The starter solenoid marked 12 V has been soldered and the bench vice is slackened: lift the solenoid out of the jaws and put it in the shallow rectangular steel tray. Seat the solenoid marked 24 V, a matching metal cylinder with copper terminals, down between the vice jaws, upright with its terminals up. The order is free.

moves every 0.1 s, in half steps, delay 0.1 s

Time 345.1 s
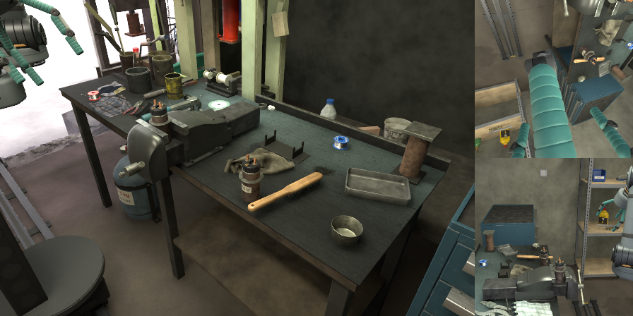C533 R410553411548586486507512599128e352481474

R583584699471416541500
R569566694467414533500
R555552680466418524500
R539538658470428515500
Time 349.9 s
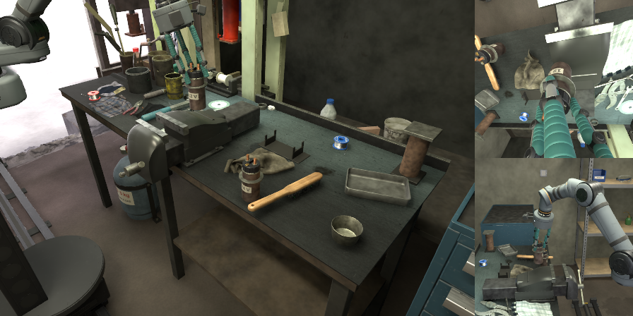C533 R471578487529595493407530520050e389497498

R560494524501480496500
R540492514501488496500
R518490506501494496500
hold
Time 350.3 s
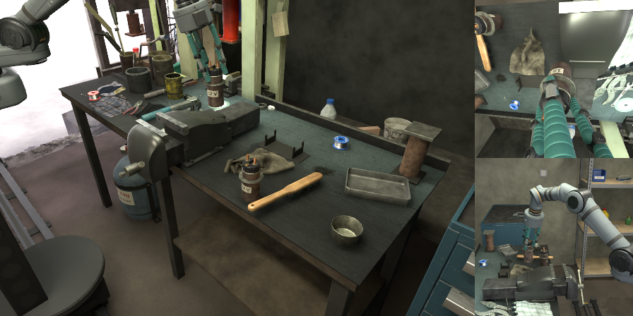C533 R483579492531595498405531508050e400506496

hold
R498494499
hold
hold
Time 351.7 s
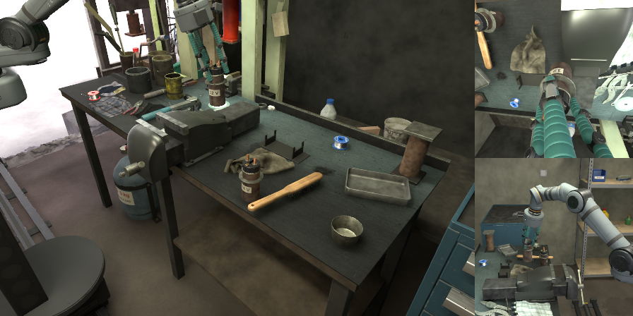C533 R483578492532595498406532508050e401506496

B500483508
B500479510
B499474511
B499470513
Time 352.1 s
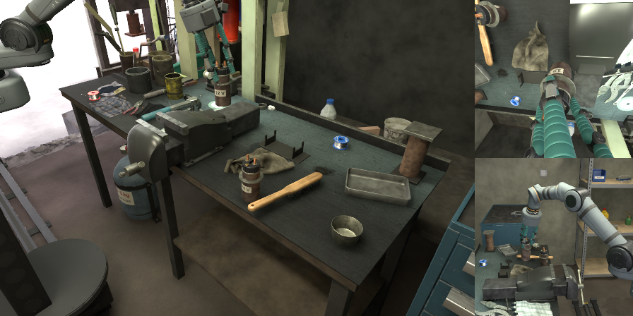C533 R488578491532595499405532505050e405506494

B499466515
B498462517
B498458519
B497455520
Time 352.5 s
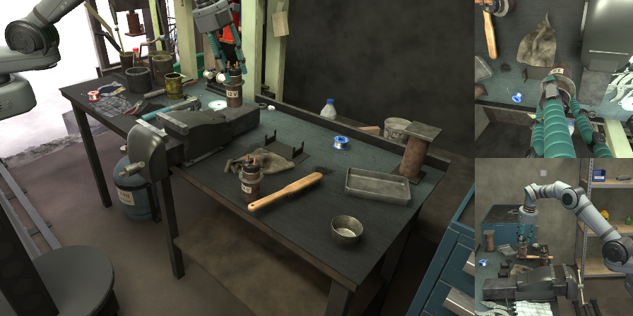C533 R498578489532595500405532501050e414506488

B495451522
B494448523
B494445524
B492441526
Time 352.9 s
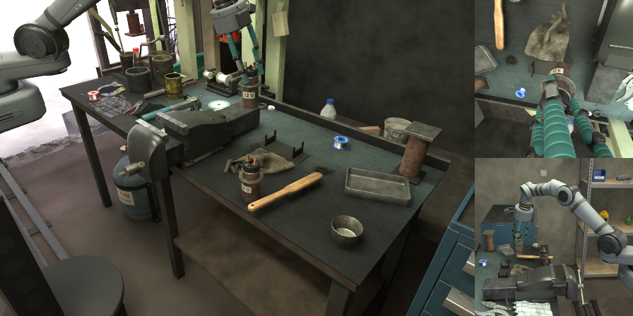C533 R511578486532595502405532494050e427506480

B490438527
B489436528
B487435529
B485433530
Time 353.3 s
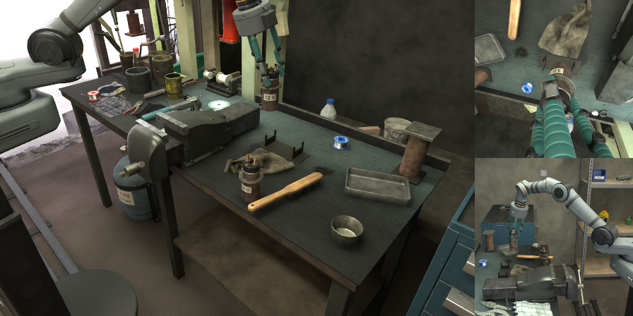C533 R526578481531595505406532486050e442506469

B483431530
B481430531
B479429531
B477429531
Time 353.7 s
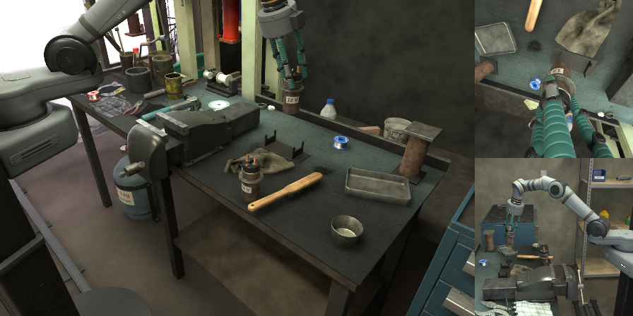C533 R542578476531595508408532478050e460506456

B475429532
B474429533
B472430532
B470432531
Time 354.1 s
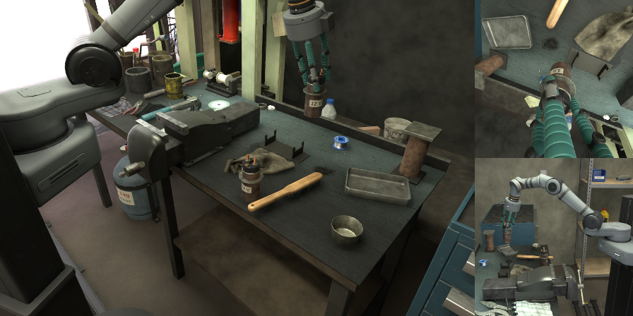C533 R557578469530595511410532469050e477506441

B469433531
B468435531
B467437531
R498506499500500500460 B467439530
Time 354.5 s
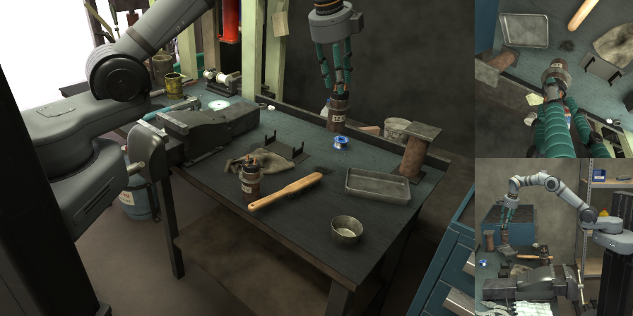C533 R570577461529595514414532461041e494505426

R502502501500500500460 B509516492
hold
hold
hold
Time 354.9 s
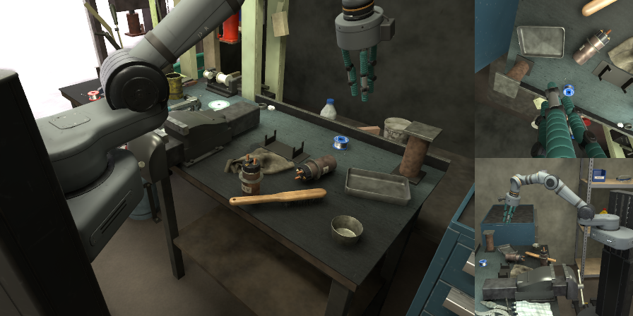C533 R576577453529595515413532463024e501506418

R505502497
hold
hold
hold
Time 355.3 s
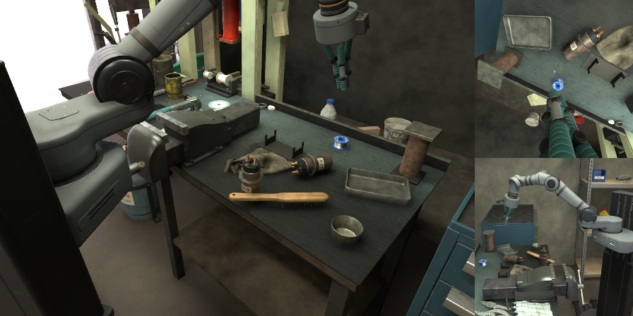C533 R571577459529595514413532462002e494505425

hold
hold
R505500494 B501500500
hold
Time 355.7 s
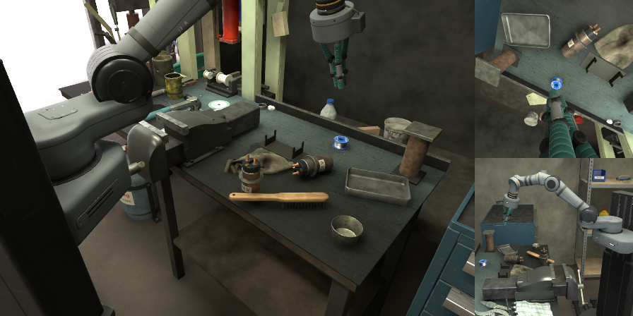C533 R570577461529595514414532461002e495505425

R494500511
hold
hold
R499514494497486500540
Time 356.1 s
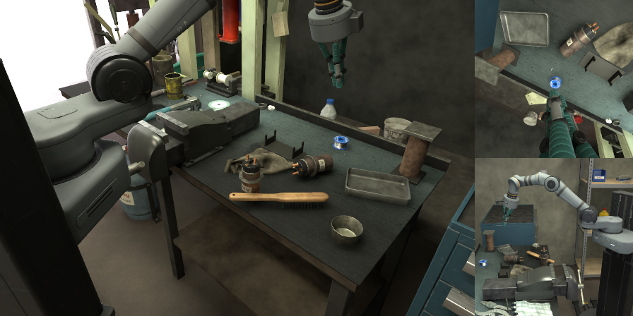C533 R569577462529595514414533461002e495506426

R491526495494472498540
R488534496491466498540
R489534494490466497540
R491536493491466498540
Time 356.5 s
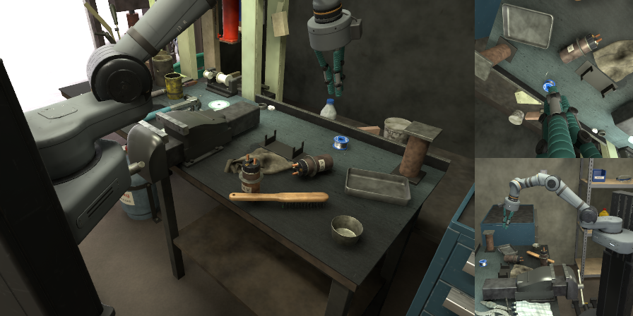C533 R567582461528595515424531443018e494505425

R489534491491466498540
R489534491491464498540
R488534493490464497540
R489534494491466498540
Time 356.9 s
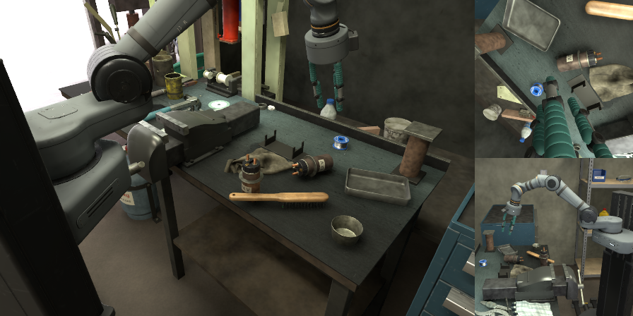C533 R565590460526595515443528423054e495505424

R489534494491466498540
R491536493491464498540
R491536493491464498536
R491534493490466497500
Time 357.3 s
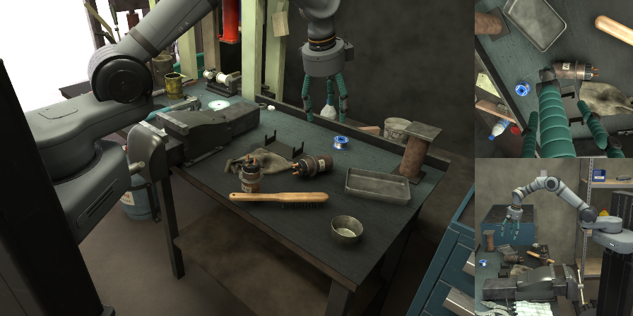C533 R563598458523596515466522409089e496506424

R489534494490466497500
R487534495491466498500
R488534493491466498500
R491534493491466498500
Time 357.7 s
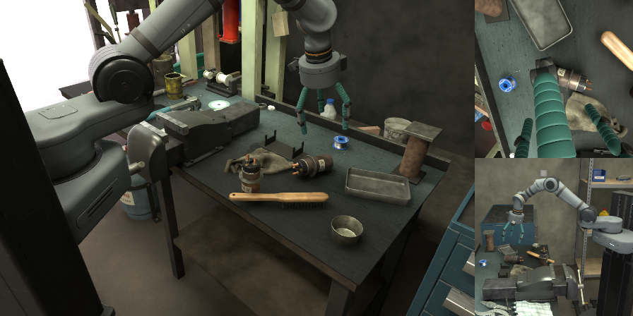C533 R561605457521597514491516402112e497507424

R491534493491466498500
R491534493491466498500
R489536494491464498500
R489534494490464497500
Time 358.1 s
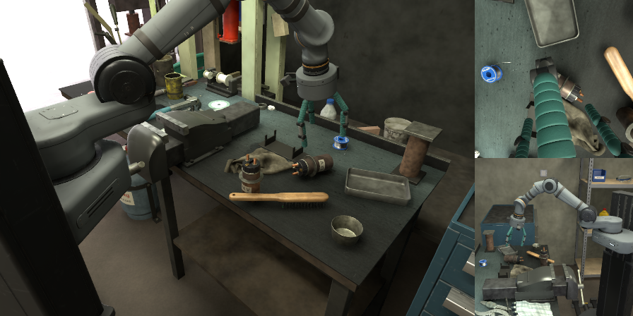C533 R559613455520597512518509402112e499509424

R491534493490466497500
R491532493491470498500
R492528494494474498500
R495516496496484499500
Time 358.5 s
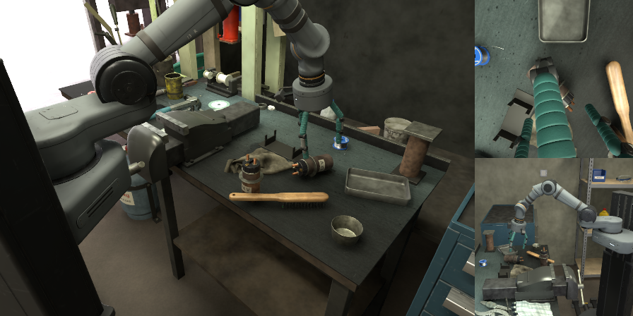C533 R556620454519598510542502409112e501512426

hold
R500500500500500500500
hold
R500500500
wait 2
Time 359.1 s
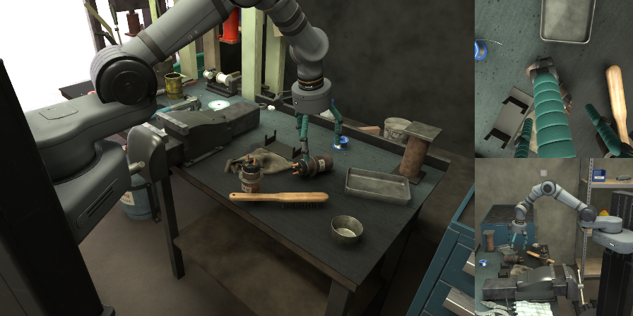C533 R556622454519598510546500411112e501512426

hold
R502502501
hold
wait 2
R502514501500500500494
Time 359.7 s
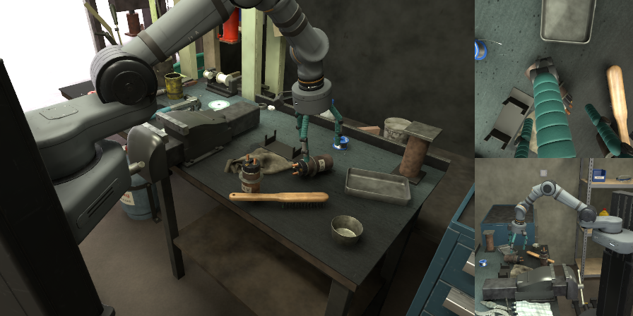C533 R556622454518598510546500411112e502513426

R503530505
R507546508
R509556507
R509558507
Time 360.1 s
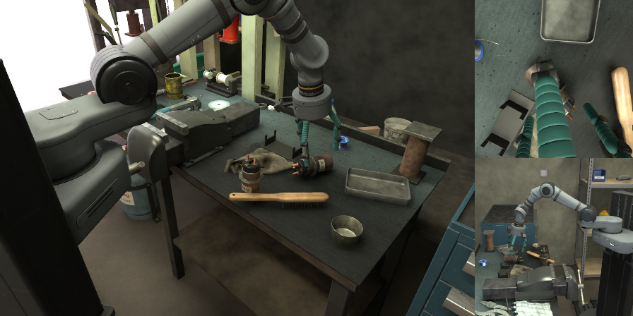C533 R557628455518598510546500411106e504517427

R508552506
R508540503
R508530503
R506524502
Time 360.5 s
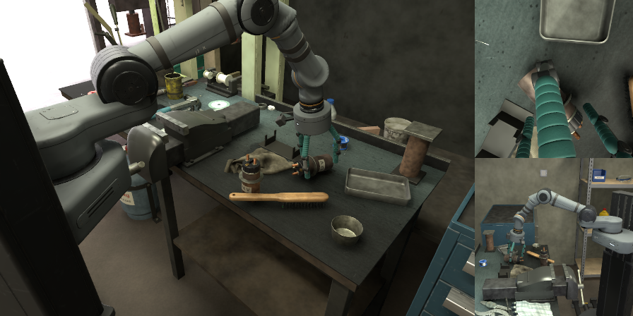C533 R559639456518598510546500411106e507526429

R504522501
R502514501
R502504501
hold
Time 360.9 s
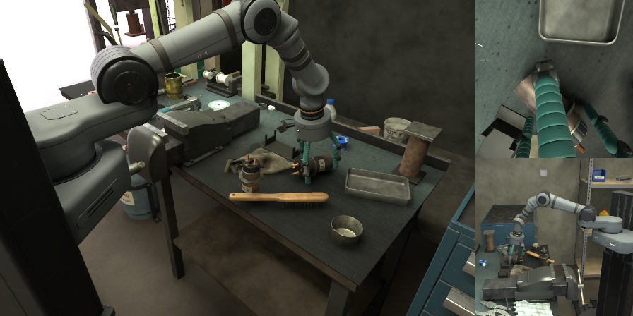C533 R560644456518598510546500411106e509530430

hold
hold
R500500500500500500460
R500500500500500500460
R500500500500500500460
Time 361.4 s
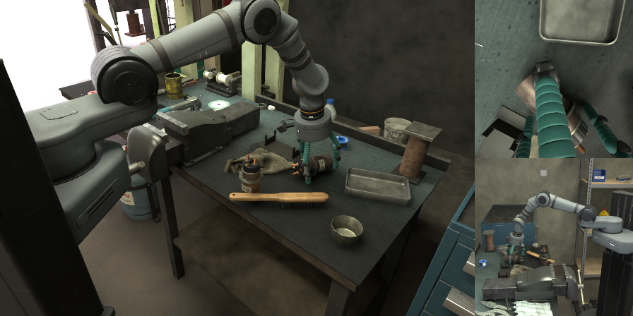C533 R560644456518598510546500411103e509530430

R500500500500498500460
R500500500500498500460
R500500500500500500460
R496502502500502500460
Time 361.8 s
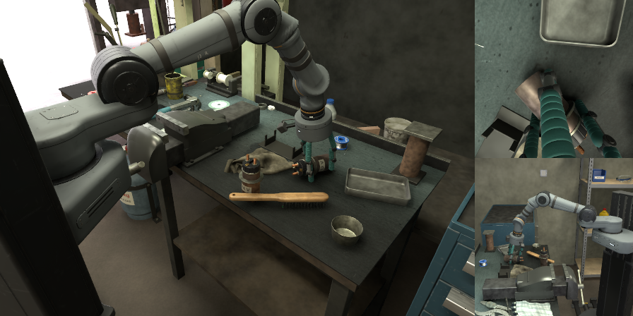C533 R560643456519598510546500411073e509530429

R497502500500502500460
R497502500500500503490
R497500500499498502490
R497484500500498500490
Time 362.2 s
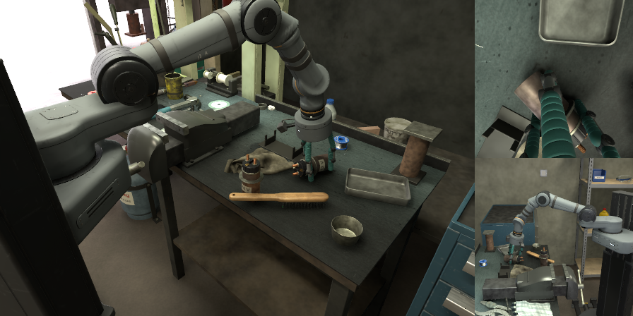C533 R560643456519598510546501411071e509530429

R497464500
R506442502
R504432501500502500500
R506446502501510498500
